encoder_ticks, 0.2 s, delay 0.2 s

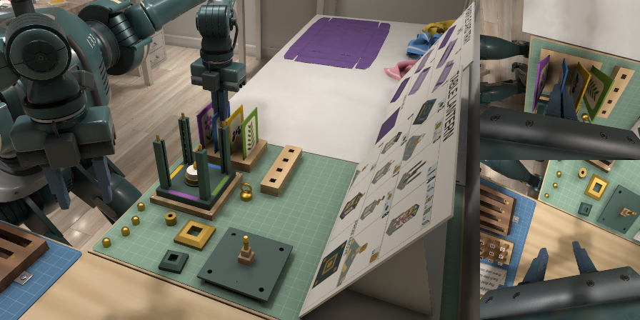R joints 137 60 -112 112 -62 100 -76, 376 -276 201, 0 0 -100, 82 58 0, 45. L joints 120 45 -107 121 110 -84 -18, 365 154 105, 0 0 -100, 100 -1 0, 2. Torso joints 256. Base. Camera 761 -589 563, -35 74 -57, 91 41 -3
3608,2732,771,3322,1340,3183,1187,45,3408,2554,835,3426,3302,1095,1839,2,256,0,0,2048

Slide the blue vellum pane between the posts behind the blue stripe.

3608,2733,771,3323,1340,3182,1187,45,3500,2534,879,3354,3416,1011,1838,4,256,0,0,2048
